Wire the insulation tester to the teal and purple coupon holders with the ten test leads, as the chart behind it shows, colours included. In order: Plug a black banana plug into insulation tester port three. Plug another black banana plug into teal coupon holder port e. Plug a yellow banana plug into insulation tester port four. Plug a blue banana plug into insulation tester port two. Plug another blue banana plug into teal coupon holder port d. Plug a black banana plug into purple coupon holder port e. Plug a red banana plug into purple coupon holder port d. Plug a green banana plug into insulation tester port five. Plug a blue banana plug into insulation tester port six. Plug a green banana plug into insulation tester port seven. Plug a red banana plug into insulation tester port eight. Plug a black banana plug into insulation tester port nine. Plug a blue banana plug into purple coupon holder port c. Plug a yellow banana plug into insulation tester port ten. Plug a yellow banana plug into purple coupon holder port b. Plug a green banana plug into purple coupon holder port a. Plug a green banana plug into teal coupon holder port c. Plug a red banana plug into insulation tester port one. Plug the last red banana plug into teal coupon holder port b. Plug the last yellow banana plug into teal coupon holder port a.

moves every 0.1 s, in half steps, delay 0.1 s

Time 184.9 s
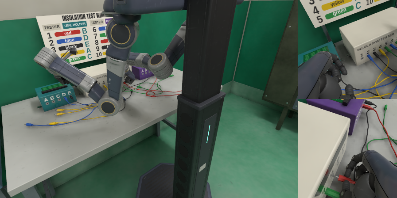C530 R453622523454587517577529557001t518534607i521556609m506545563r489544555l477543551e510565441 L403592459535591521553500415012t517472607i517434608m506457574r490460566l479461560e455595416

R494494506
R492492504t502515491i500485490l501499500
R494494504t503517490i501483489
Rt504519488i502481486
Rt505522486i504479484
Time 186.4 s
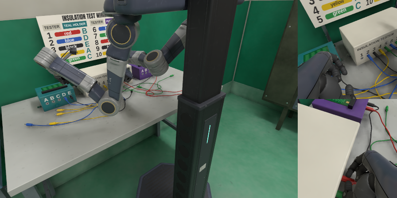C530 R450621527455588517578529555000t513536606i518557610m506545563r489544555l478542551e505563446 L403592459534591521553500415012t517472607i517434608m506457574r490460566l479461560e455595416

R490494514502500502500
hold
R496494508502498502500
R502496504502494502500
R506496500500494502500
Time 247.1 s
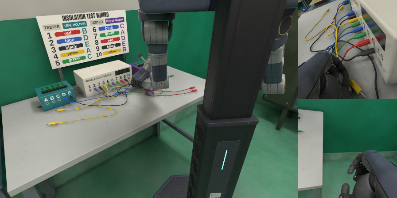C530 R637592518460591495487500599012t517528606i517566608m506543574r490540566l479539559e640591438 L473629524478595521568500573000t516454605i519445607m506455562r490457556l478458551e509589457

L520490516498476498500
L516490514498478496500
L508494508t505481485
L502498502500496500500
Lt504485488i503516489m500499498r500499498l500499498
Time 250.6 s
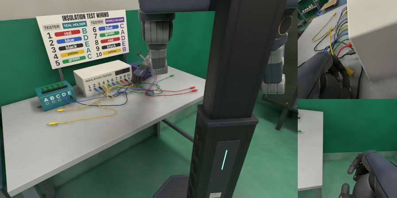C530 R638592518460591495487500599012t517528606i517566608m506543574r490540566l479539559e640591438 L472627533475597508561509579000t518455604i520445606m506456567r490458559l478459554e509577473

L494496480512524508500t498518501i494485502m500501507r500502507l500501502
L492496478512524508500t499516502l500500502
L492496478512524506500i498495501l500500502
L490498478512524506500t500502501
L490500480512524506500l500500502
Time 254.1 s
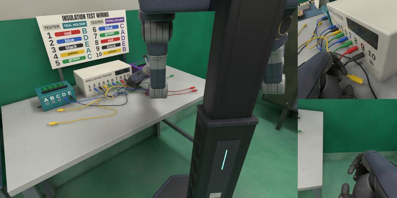C530 R638592518460591495487500599012t517528606i517566608m506543574r490540566l479539559e640591438 L469627525473590535587507548013t517472606i517432610m506457574r490460566l478461559e506595443

hold
hold
L494496508504498494500t500502500i500498500
L490492518506496490500
L488498522506496492500
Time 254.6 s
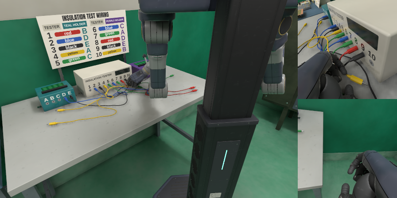C530 R638592518460591495487500599012t517528606i517566608m506543574r490540566l479539559e640591438 L469627526475590536587505549013t517473606i517433608m506457574r490460566l478461559e506594444

L488508520504496496500
L490516514
L494520508
L496520502
L496520502
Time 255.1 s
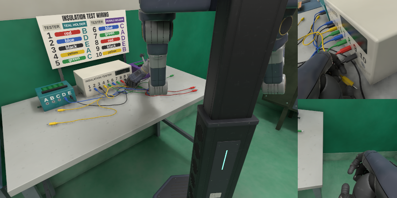C530 R638592518460591495487500599012t517528606i517566608m506543574r490540566l479539559e640590438 L467629531477590538585501552015t517474606i517431607m506457574r490460566l478461559e506593448

hold
L496512500
Li500500501
hold
L496510500498502496500t500498500i500502501
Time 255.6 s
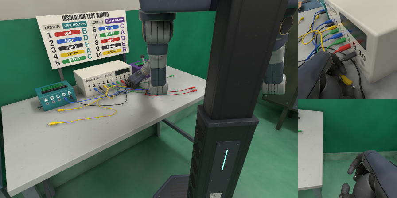C530 R638592518460591495487500599012t517528606i517566608m506543574r490540566l479539559e640590438 L467630531476589538585501552015t517474606i517432607m506457574r490460566l478461559e506593448

L498508498496504494500t500496499i500503499m500500499r500499499
L500508496494506492500t500499500i500501501m499500500
L500508494492506492500t500496499i500503499m500500499
L500506494492506492500t501493498i501506498m500500497r500500497l501500497
L502506494492506492500t501491497i501508497
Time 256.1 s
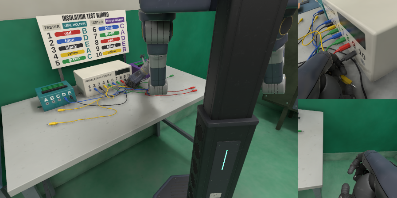C530 R638592518460591495487500599012t517528606i517566608m506543574r490540566l479539559e640591438 L467630530479591535587501550012t517472606i517434607m506457574r490460566l478461559e506593448

L502506492492508494500t501494498i501506499m500500497r500500497
L502506492494510494500t500499500i500503501m500500497r500500497l500500498
L502508492494510496500t500502502i500500502m500500497l500500498
L502508492494512496500m500500497r500500497l500500498
L504510492496512496500m500500497l500499498
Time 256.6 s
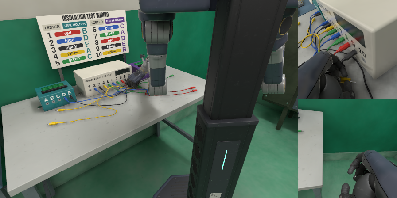C530 R638592518460591495487500599012t517528606i517566608m506543574r490540566l479539559e640590438 L468630528485594530590501544002t518465604i518439605m506457569r490460561l479460555e506593447

L502510490496512496500m500499499r499499499l500499499
L502508490496512498500i500500501m500499501r499499500l500499501
L502506490496512498500m500500503r500499502l500500502
L502506490496512496500
L500506490496512496500t500501501m500500503r500500503l501501502
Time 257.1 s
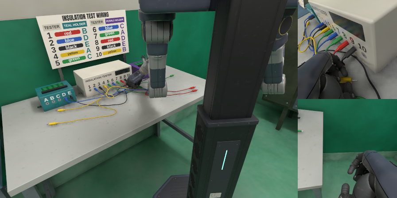C530 R638592518460591495487500599012t517528606i517566608m506543574r490540566l479539559e640591438 L469631527489595528594501534005t518467605i518438607m506456568r490459560l478459555e506594444

L500504492496512498500l501501502
L502504490496512498500m500500502r500501502
L502504490496510498500m500500502l500500501
L500504494498506500500r500500501l500500501
L500502496
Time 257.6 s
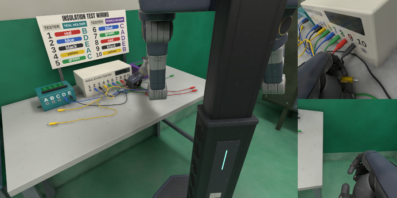C530 R638592518460591495487500599012t517528606i517566608m506543574r490540566l479539559e640591438 L470631525494597525597500523006t518468606i518438607m506456571r490460563l479461557e505595441

Lr500500501
hold
Li499500501
L498502496500502498500m500500501
L498502496502506498500l500500501
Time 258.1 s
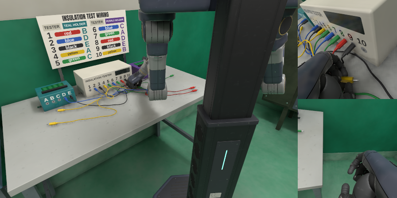C530 R638592518460591495487500599012t517528606i517566608m506543574r490540566l479539559e640591438 L470631525493597525597501522006t518468606i518438607m506456572r490460564l479461558e505596440

L498502496502510500500
L498502494502512500500
L498502494504512500500
L498504496504512500500
L498504496502514500500
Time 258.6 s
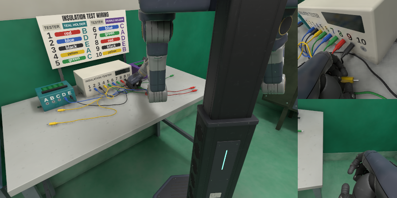C530 R638592518460591495487500599012t517528606i517566608m506543574r490540566l479539559e640591438 L470631524496596527599501514006t518468606i518438608m506456573r490460565l479461559e505597436

L498504494502514498500
L498502494504512498500
L498502496504512500500
L498502496502512500500
hold
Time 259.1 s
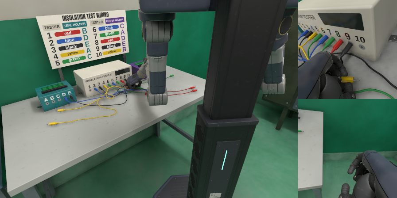C530 R638592518460591495487500599012t517528606i517566608m506543574r490540566l479539559e640591438 L470631524499595530600501501006t518468606i518438608m506456573r490460565l479461559e505597431

hold
hold
Lt500494498i501505498m500500499l500500499
Lt501487494i503512494m500500497r500500498l500500498
Lt502480488i504519488r500500497
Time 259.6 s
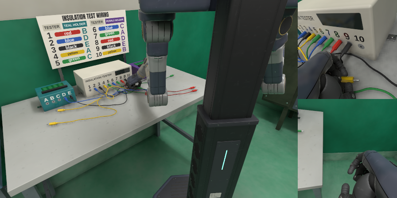C530 R638592518460591495487500599012t517528606i517566608m506543574r490540566l479539559e640591438 L470632523500595530600501499005t518467606i518438608m506456573r490460565l479461559e505597430

Lt502481489m500500497l501499497
Li503517490m500500497r500500497
Lt501481489m500500497r500500497l501499498
L500498500502500500500t502481488i504518489m500500497l500500498
L500490498502496502500t502481487i504519488m500500497r500499497l500500498
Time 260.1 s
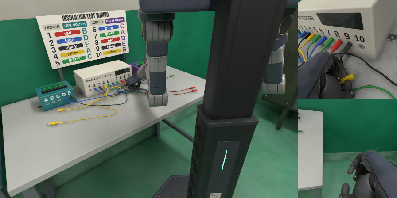C530 R638592518460591495487500599012t517528606i517566608m506543574r490540566l479539559e640591438 L470632523500595530600501499000t519462605i518441607m506456568r490460560l479460555e505597430

L502486498502488506500
L502488500504482510500t501484490i503517491m500500497r500499497l500499498
L502492502504478514500t500488493i502513493m500500497l500499498
L504492500504476514500t500492495i502510495
L504492500504476514500t500491495m500499499r499499499l500499499
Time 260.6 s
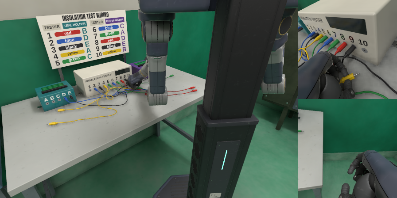C530 R638592518460591495487500599012t517528606i517566608m506543574r490540566l479539559e640591438 L470629524489594532599508511000t519462606i519441607m507456563r490459557l478459552e505597432

L502492500502476514500
L502492502500478514500
L498492502498478514500
L496492504498476512500
L496490504496476512500
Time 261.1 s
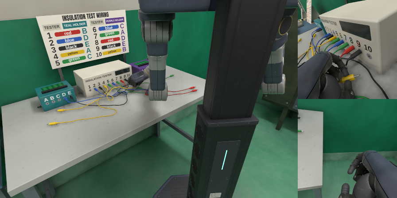C530 R638592518460591495487500599012t517528606i517566608m506543574r490540566l479539559e640591438 L470627524471591530593519531000t518463606i520441607m507455562r490458556l478458551e506596440

L496490504496476512500
L498490506496476512500
L496490506494476512500
L496490504494476512500
L490490508494484512500
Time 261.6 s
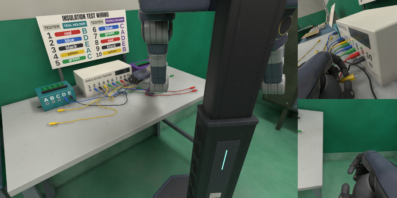C530 R638592518460591495487500599012t517528606i517566608m506543574r490540566l479539559e640591438 L468624526453587516579533552000t518463606i520441607m507455562r490458556l478458551e508591453

L482490516494496510500
L482492514496502506500
L490496506
L498498500500502500500
L500500498
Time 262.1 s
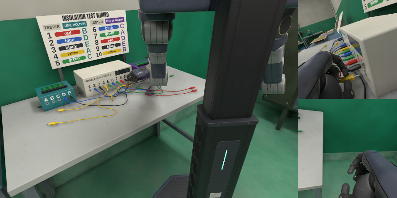C530 R638592518460591495487500599012t517528606i517566608m506543574r490540566l479539559e640591438 L465622529446583510573541555000t518463606i520441607m507455562r490458556l478458551e508587461

hold
L496502500500498500500
L490502504500494500500
L488502506500494500500
L492500506
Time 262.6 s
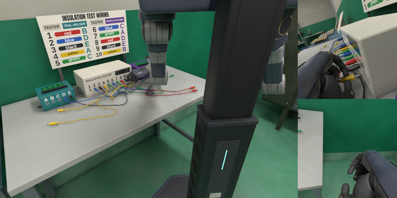C530 R638592518460591495487500599012t517528606i517566608m506543574r490540566l479539559e640591438 L465623529446583509572541555000t518463606i520441607m507455562r490458556l478458551e508586462

L494500506
L496496508
L496496510t501489494i500511495r500499500
L498496510
L498496510
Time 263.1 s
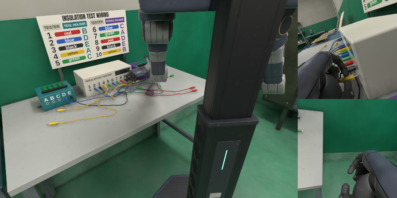C530 R638592518460591495487500599012t517528606i517566608m506543574r490540566l479539559e640591438 L463622532445583508571541557000t518463606i520441607m507455562r490458556l478458551e508583466

Lt502487492i503513492
Lt502485491i503515491
Lt503483489i504517489
Lt503481487i504519488
Lt503479486i504521486
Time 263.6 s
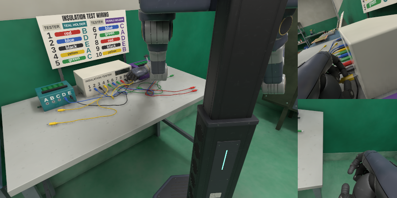C530 R638592518460591495487500599012t517528606i517566608m506543574r490540566l479539559e640591438 L463622533445583508571541557000t517463606i519441607m507455562r490457556l478458551e508582467

L496498506502498500500
L494496512502496500500
L492496516500496500500
L490496518500496500500
L490496520
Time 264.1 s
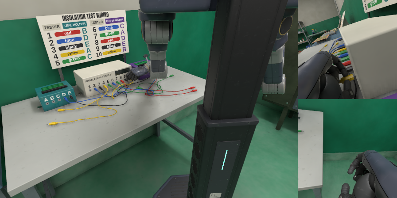C530 R638592518460591495487500599012t517528606i517566608m506543574r490540566l479539559e640591438 L463622534445583506569541559000t517462606i518441608m507455562r490457556l478458551e508580470

L488496520502500500500
L488496518
L490496514
L490496514
hold
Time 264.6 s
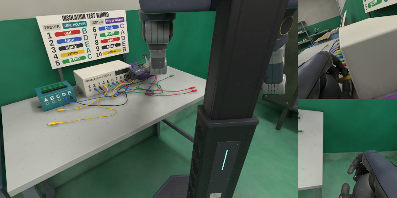C530 R638592518460591495487500599012t517528606i517566608m506543574r490540566l479539559e640590438 L462622536445583505568541561000t514461605i518441608m507455562r490457556l478458551e508576474

L492498510
L496498502502506500500
L500498496500508500500
L502498492500506500500
L504498492500504500500
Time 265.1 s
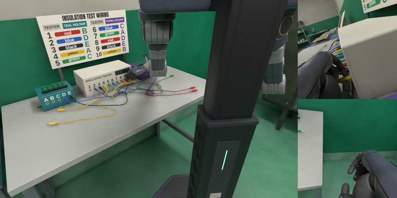C530 R638592518460591494487500599012t517528606i517566608m506543574r490540566l479539559e640590438 L462622535445583507570541559000t515462605i519441608m507455562r490457556l478458551e508579471

hold
L502498494t504482488i504519488
Lt504480486i504521486
hold
Lt502489494i502511494
Lt499500500i500501500
Lt500502500i500499500
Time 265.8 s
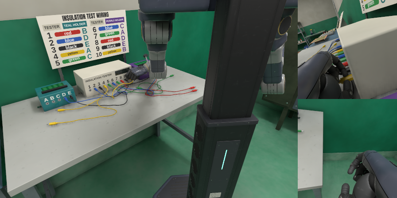C530 R637592518460591494487500599012t517528606i517566608m506543574r490540566l479539559e640591438 L462622535445583508571541558000t516462606i518441608m507455562r490457556l478458551e508581469

Lt500503500i500497500
Lt500503499i500497499
Lt500507501i499494499m500501503r500501502l500501501
Lt501507502m500501507r500503503l501502505
Lt501505501i499497500m500502507r500502506l500501503
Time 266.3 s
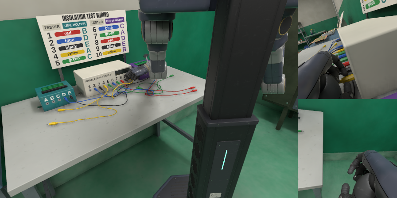C530 R638592518460591495487500599012t517528606i517566608m506543574r490540566l479539559e640591437 L462622535445583508571541558006t516467606i518437608m507456563r490457556l478458551e508581469

Lm500501507r500501504l501502505
Lm500500505l500501504
L502494498m500499504r500499504
L506486500
L510478500r500500502l501500502
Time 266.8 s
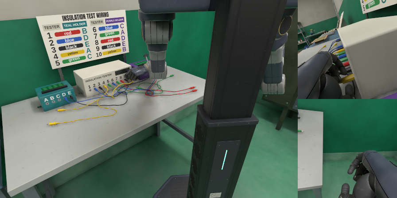C530 R638592518460591495487500599012t517528606i517566608m506543574r490540566l479539559e640591438 L463621535445583508571541558012t517472607i517434608m507457573r490459562l478461558e508581469

L510476500r500500502
L506482498r500501501
L502490498r500501501
hold
hold
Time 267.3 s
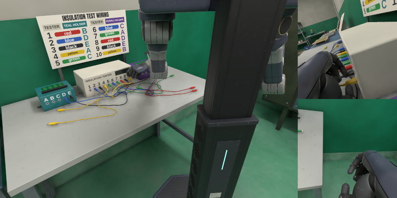C530 R638592518460591495487500599012t517528606i517566608m506543574r490540566l479539559e640591438 L465617535445583508571541558012t517472607i517434608m507456574r490460566l479461560e509581469

hold
L486490484502496498500t499508500i499492500
L471476468502492496500t498515505i498484506
L451460449504484494500t497518512i498484512
L435448433506478494500
L427444423508476494500i500494506
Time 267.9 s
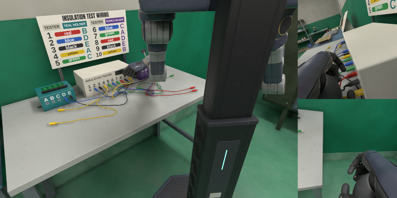C530 R638592518460591494487500599012t517528606i517566608m506543574r490540566l479539559e640591438 L459612529447585506568538563032t515485612i515419614m507456574r490460566l479461560e506584465

L423444417508474494500t500502502e496512480
L419452413508472494500t501502501e516504492
L417462411510470494500e520498502
L414474409510470494500e512496510
L414484409510470496500e492496510
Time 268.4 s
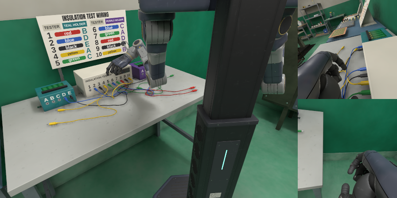C530 R637592518460591495487500599012t517528606i517566608m506543574r490540566l479539559e640590437 L440599509452588501554528579042t515492619i515414620m507456574r490460566l479461560e506587460

L412492407510470496500e474496506
L410500407510470496500
L412508407512470498500
L412516407512470498500
L414526409512470498500
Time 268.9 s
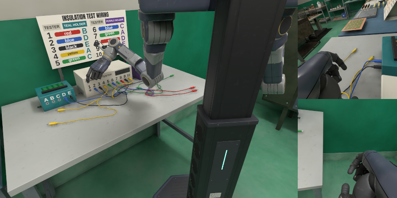C530 R637592518460591495487500599012t517528606i517566608m506543574r490540566l479539559e640591438 L416597483457590497530517594043t515493619i515414620m507456574r490460566l479461560e499586462

L417536411512470500500
L421546415512472500500
L423554417510474500500
L427558423510476500500
L437558433510478502500
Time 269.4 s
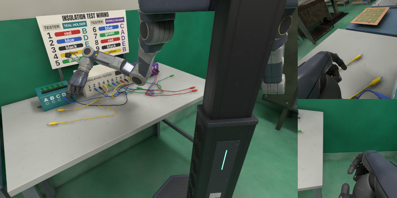C530 R637592518460591495487500599012t517528606i517566608m506543574r490540566l479539559e640591438 L391608457460592496501505600043t515493619i515414620m507456574r490460566l479461560e484582462

L459554457506486502500
L484546480502494502500
L498526494
hold
hold
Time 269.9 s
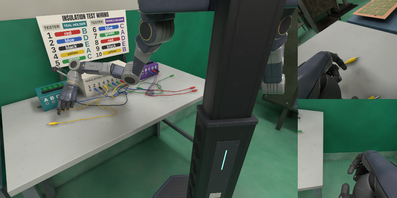C530 R637592518460591495487500599012t517528606i517566608m506543574r490540566l479539559e640591438 L381621446460591495489500599043t515493619i515414620m507456574r490460566l479461560e475580460

hold
hold
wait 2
L502498500
hold
hold
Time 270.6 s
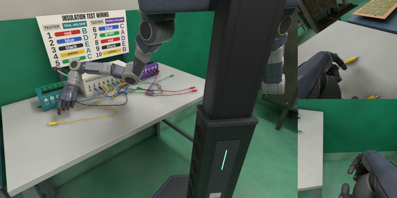C530 R637592518460591495487500599012t517528606i517566608m506543574r490540566l479539559e640591438 L381621447460591495489500599043t515493619i515414620m507456574r490460566l479461560e476580460

hold
L484500510494498494500
L468502521486496488500
L466508519486494488500
L474516512490496492500
L488520504494500496500
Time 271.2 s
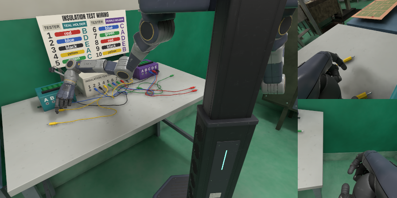C530 R637592518460591495487500599012t517528606i517566608m506543574r490540566l479539559e640591438 L377622450466593487487509599043t515493619i515414620m507456574r490460566l479461560e465572462

L500518496
L506512482
L505508466
L507504454
L507498448
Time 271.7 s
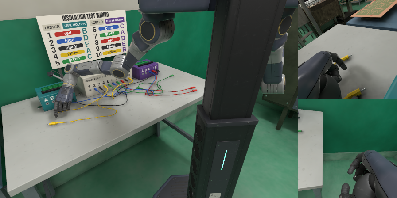C530 R637592518460591495487500599012t517528606i517566608m506543574r490540566l479539559e640591438 L375627447468593484487512598043t515493619i515414620m507456574r490460566l479461560e462572460

L507490456
L505480468
L504468486
L502460500
L500472504
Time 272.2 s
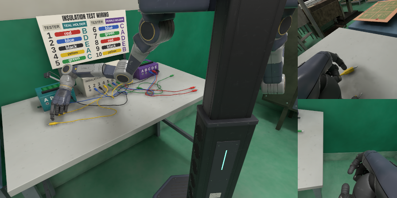C530 R637592518460591495487500599012t517528606i517566608m506543574r490540566l479539559e640591438 L377624437468593485487512598043t515493619i515414620m507456574r490460566l479461560e467577457

hold
hold
hold
L510496514504488504500t500498497i500504493
L523494532508476508500t501489488i501511487
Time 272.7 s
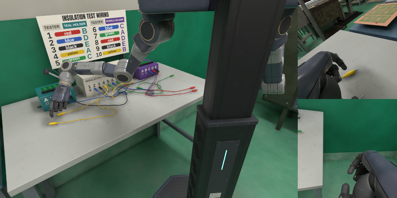C530 R637592518460591495487500599012t517528606i517566608m506543574r490540566l479539559e640590438 L377619438468593484485511598043t515493619i515414620m507456574r490460566l479461560e467576458

L533498549512468512500t501488488i501511489
L537510557514464514500t501489491i501510494
L525524536508476510500t501492496i501509498
L508536510t502490499i501505500
L500526498502498500500i501505500
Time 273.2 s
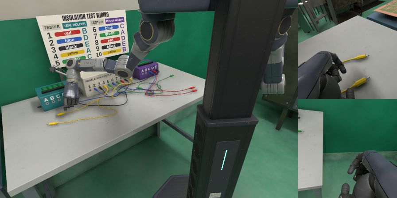C530 R637592518460591494487500599012t517528606i517566608m506543574r490540566l479539559e640590438 L384623450462591484461501592020t516478607i517430608m507456574r490460566l479461560e467573463

Lt500502499i500502499
Lt500496497i502510496m500500498r500499498l500500498
Lt500501500i500501500m500500501r500499500l500501500
Lt500498501m500500501r500500501
L502500498t500499500i500501501m500500501r500500501l500500501
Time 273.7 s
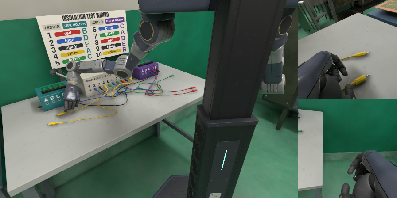C530 R637592518460591495487500599012t517528606i517566608m506543574r490540566l479539559e640591438 L383625450463591484460500592010t517472605i518438606m507456573r490459565l479461559e466572462

Lt500499501i500499501
hold
Lt500500501
hold
hold
L488504492500494500500
